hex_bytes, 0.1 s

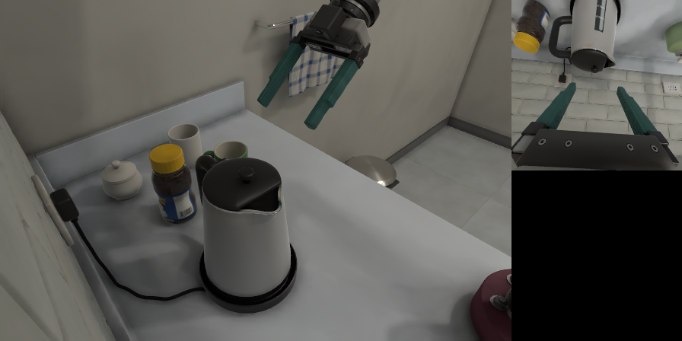R 38 218 414, -57 64 -51, 66 -1 -75, 80. Camera 535, -2 62 78, 100 4 0

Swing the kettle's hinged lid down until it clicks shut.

done
